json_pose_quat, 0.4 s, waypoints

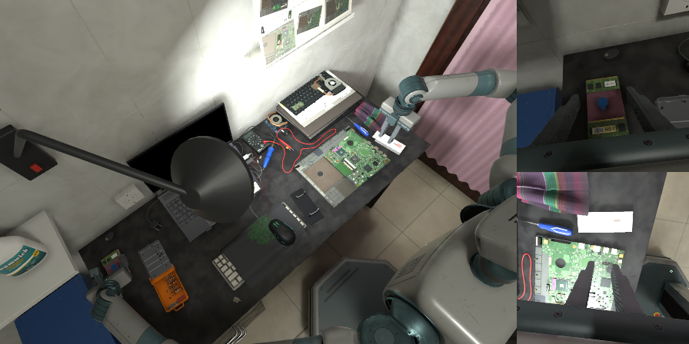R 467 -389 134, -1 0 -100, -100 0 1, 30. L 784 710 37, 70 -3 -71, -5 -100 0, 84. Base. Camera 243 392 1131, 39 -27 -88, -64 -76 -5
{"right": {"position": [0.467, -0.389, 0.134], "rotation": [0.002, 0.706, -0.708, -0.003], "gripper": 0.030}, "left": {"position": [0.784, 0.710, 0.037], "rotation": [0.007, 0.924, -0.022, 0.382], "gripper": 0.084}, "base": [0.000, 0.000, 0.000]}

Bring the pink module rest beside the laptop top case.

{"left": {"position": [0.784, 0.711, 0.018], "rotation": [0.009, 0.924, -0.019, 0.383], "gripper": 0.080}}
